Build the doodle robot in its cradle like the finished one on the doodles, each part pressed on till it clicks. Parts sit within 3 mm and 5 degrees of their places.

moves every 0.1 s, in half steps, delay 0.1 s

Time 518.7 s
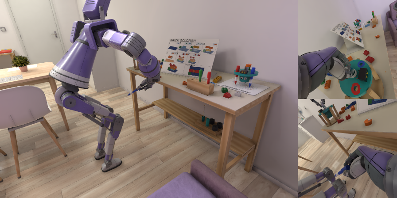C525 R474609532419556519543533584010t515534624i523560625m506560625r490543556e479524455 L476566648517598493406518531016t515468624i523436625m506438625r490458556e373535670

L497502500504500508500
L504502498504500517500
L507502498506500521500
L507504498508500519500
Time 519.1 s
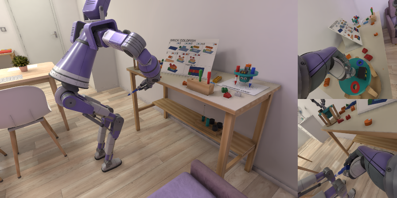C525 R474609532419556519543533584010t515534624i523560625m506560625r490543556e479524455 L475567648509600495405510531016t515468624i523436625m506437625r490457556e376534670

L507506498
L504508498
hold
hold
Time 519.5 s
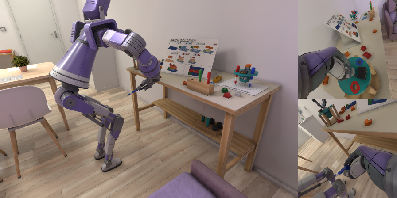C525 R474609532419556519543533584010t515534624i523560625m506560625r490543556e479524455 L476568648502600498405503531016t515468624i523436625m506438625r490457556e381533670

hold
L500504500t503473489i498514495m500514493
L500508500t503469486i498516494m500516492
L500514500i498517494
L500522500t504469486
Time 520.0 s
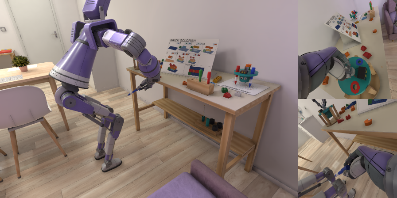C525 R474609532419556519543533584010t515534624i523560625m506560625r490543556e479524455 L476569648502600498405503531015t515467624i524437625m507438625r490457556e381534670

L500526500500500503500
L500528500
L500530500t504467486i497515495
L498528499
L497514500
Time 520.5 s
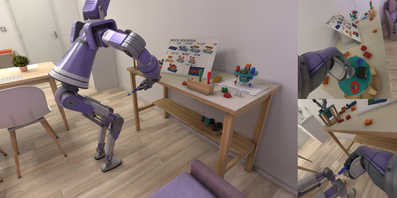C525 R474609532419556519543533584010t515534624i523560625m506560625r490543556e479524455 L476569648503600499405503531015t515468624i524438625m507438624r490457556e381534670

L498498499e500490503
L500492500
L500488500
hold
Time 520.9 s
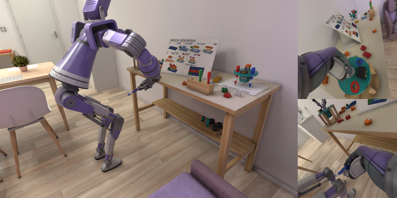C525 R475609532419556519543533584010t515534624i523560625m506560625r490543556e479525455 L476569648501600498405502531015t515467624i524437625m507437625r490457556e381533670

Rt502515495
hold
hold
hold
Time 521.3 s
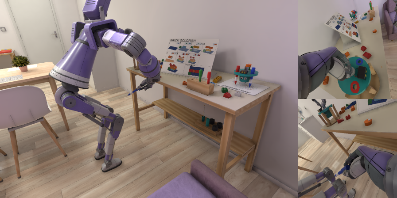C525 R475609532419556519543533584010t515534624i523560625m506559625r490543556e479524455 L476568648501600498405502531015t515467624i524436625m507437625r490457556e381532670

hold
L501496498
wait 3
L499504502t502483495i499508498m499509497
L500508500t500499500i500501500m500501500
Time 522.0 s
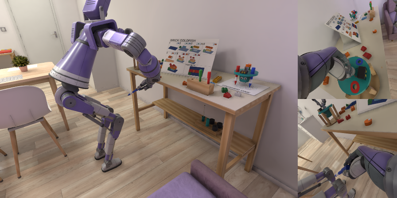C525 R474609532419556519543533584010t515534624i523560625m506559625r490543556e479524455 L476567648501600498405502531015t515467624i524436625m507437625r490457556e381532670

Lt500501500i500499500m500499500
L500496500t500501500i500498500m500498500
L500476500t500501499m500498499
L502456494t500502499i500498499m500497499
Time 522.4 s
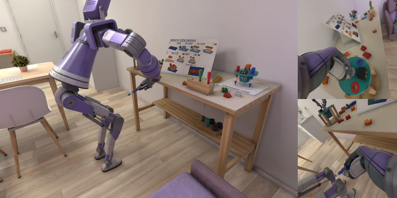C525 R474609532419556519543533584010t515534624i523560625m506559625r490543556e479524455 L476568648501600498405502531020t515470625i524434626m507436626r490457556e381532670

L519454471500496500500t500509500i499492500m500492500r500502504
L539468447500492500500t500510500i500491500m500492500r500501505
L553494427502490501500i500495500r500501505
L556520422502488501500r500501505
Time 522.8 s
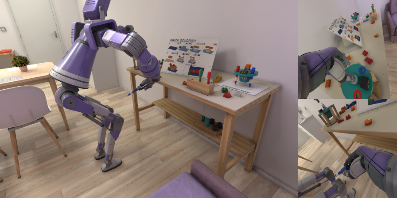C525 R474609532419556519543533584010t515534624i523560625m506559625r490543556e479524455 L480559642502600498404502528034t515477624i524427625m507428625r490458559e388530669

L558532421502486501500r500501504e573510474
L556538422502484501500r500501503e574510470
L555542424500486500500r500501502
L554550425500488500500
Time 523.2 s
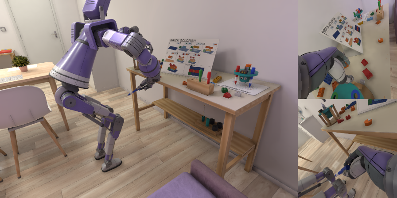C525 R474609532419556519543533584010t515534624i523560625m506559625r490543556e479524455 L493565625500600500402500518039t515480624i524426625m507426625r490459565e404532664

L546556434501490498500
L539564444501492498500
L526562462
L514548483
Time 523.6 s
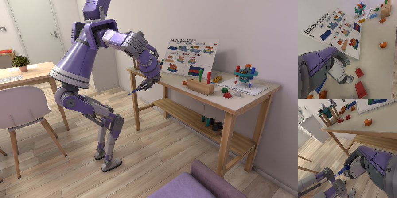C525 R474609532419556519543533584010t515534624i523560625m506559625r490543556e479524455 L503577611500600500401500511039t515480624i524426625m507426625r490460566e417539655

L504528495
L501508498500500500500
L500500500
hold
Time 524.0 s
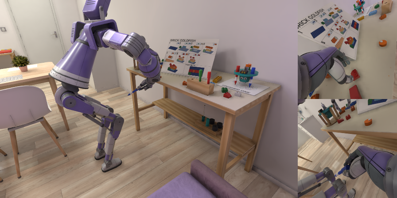C525 R474609532419556519543533584010t515534624i523560625m506559625r490543556e479524455 L505584609500600500401500510039t515480624i524426625m507426625r490460566e418542653

hold
hold
L500520500500498500500e497502500
L500538500
L499548502
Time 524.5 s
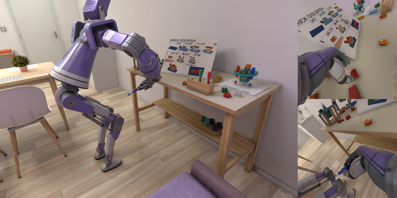C525 R474609532419556519543533584010t515534624i523560625m506559625r490543556e479524455 L505587609500600500400500509039t515480624i524426625m507426625r490460566e418542653

L500546500
L500540500
Rt500515495 L500528500
L499516502
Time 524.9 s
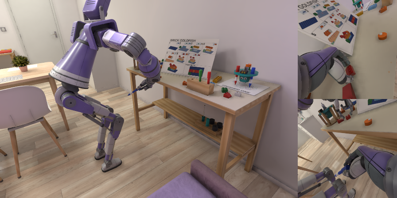C525 R474609532419556519543533584010t515534624i523560625m506559625r490543556e479524455 L505596609500600500400500509039t515480624i524426625m507426625r490460566e417547651

hold
L500500500
hold
Lt500498500i500502500m500502500
Lt500496500i500504500m500504500
Lt500496500i500504500
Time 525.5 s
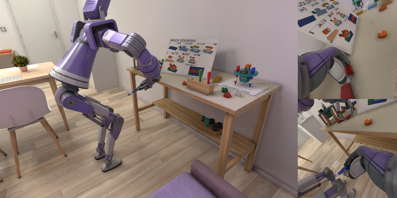C525 R474609532419556519543533584010t515534624i523560625m506560625r490543556e479524455 L505597609500600500400500509037t515479624i524427625m507427625r490460566e417548651

Lt500496500i500504500m500504500
Lt500497500i500504500m500504500
Lt500497500
Li499501500m499500500
Lt501491498i499503499m499502499r500499498
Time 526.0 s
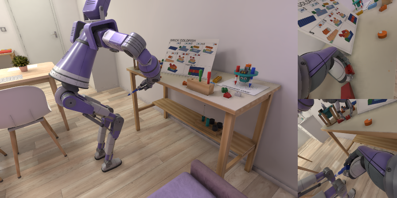C525 R474609532419556519543533584010t515534624i523560625m506560625r490543556e479524455 L505597609500600500400500509029t515476624i524432625m507432625r490460566e417548651

Lt502486496i499505498m500505498r500500497
Lt501487497r500500497
Lt501488497i499508498m500507498r500500497
Lr500500497
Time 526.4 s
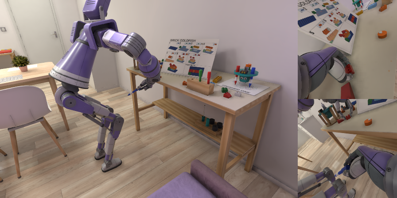C525 R474609532419556519543533584010t515534624i523560625m506560625r490543556e479524455 L505597609500600500400500509027t515474624i523431625m507432625r490460563e417548651

Lr500500497
L498496499r500499497
L498492493500498500500
L494492479500492500500i500507499r500499497
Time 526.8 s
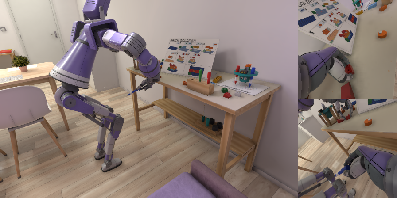C525 R474609532419556519543533584010t515534624i523560625m506560625r490543556e479524455 L505597608500600500400500509027t515474624i523432625m506432625r490459559e417548651

L488494464500488500500
L484498456500486500500
L481500453500484500500t500487497r500499499
L486504463500486500500
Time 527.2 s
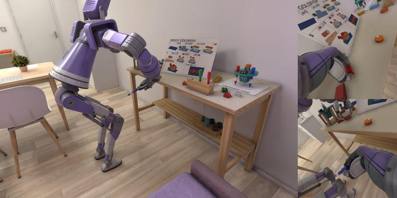C525 R474609532419556519543533584010t515534624i523560625m506560625r490543556e479524455 L503595602500600500400500501027t515474624i524432625m506432625r490458556e418550649

L490506474500492500500
L495508488
L498508496
hold
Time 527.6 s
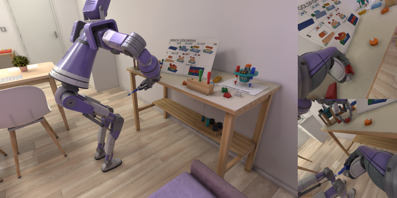C525 R474609532419556519543533584010t515534624i523560625m506560625r490543556e479524455 L500596596500600500400500494027t514474624i524433625m506432625r490458556e420552646

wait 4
L502502501
L502504501
Le502494501
hold
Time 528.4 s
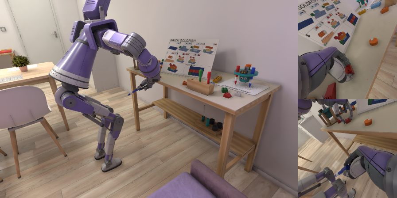C525 R474609532419556519543533584010t515534624i523560625m506560625r490543556e479524455 L501597596500600500400500495027t514475624i524433625m506432625r490458556e420553646

Lt502487497r500499500
L499502502500498500500t502490498i499505499m500505499
Lt501497500i500502500m500502500r499500500
L500502500t500501500i500499500m500499500r500501500
